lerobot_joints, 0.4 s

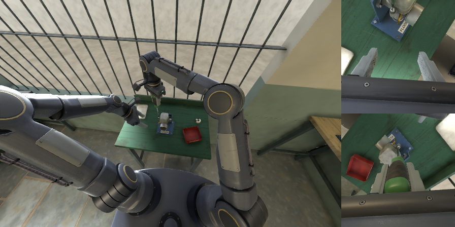R joints -37 58 20 51 -29 90 -88, 465 158 1081, 0 0 -100, 59 81 0, 29. L joints 45 15 30 120 5 36 -83, 406 234 964, 24 -44 -87, -88 -48 0, 70. Torso joints 528. Base. Head 9 52. Camera 47 13 1534, 61 9 -79, 15 -99 0
{"right_j1.pos": -37.3, "right_j2.pos": 57.8, "right_j3.pos": 20.3, "right_j4.pos": 51.4, "right_j5.pos": -29.5, "right_j6.pos": 89.8, "right_j7.pos": -88.1, "right_grip.pos": 26, "left_j1.pos": 44.7, "left_j2.pos": 14.6, "left_j3.pos": 30.4, "left_j4.pos": 119.7, "left_j5.pos": 4.8, "left_j6.pos": 35.9, "left_j7.pos": -83.3, "left_grip.pos": 64, "t1.pos": 527.6, "forward.pos": 0.0, "left.pos": 0.0, "turn_left.pos": 0.0, "pan.pos": 8.9, "tilt.pos": 52.0}

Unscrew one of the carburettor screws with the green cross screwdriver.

{"right_j1.pos": -41.4, "right_j2.pos": 57.0, "right_j3.pos": 9.9, "right_j4.pos": 50.9, "right_j5.pos": -21.4, "right_j6.pos": 88.3, "right_j7.pos": -36.3, "right_grip.pos": 17, "left_j1.pos": 44.7, "left_j2.pos": 14.7, "left_j3.pos": 30.4, "left_j4.pos": 119.7, "left_j5.pos": 4.8, "left_j6.pos": 35.9, "left_j7.pos": -83.3, "left_grip.pos": 64, "t1.pos": 527.7, "forward.pos": -0.1, "left.pos": -0.1, "turn_left.pos": 0.0, "pan.pos": 8.9, "tilt.pos": 52.0}
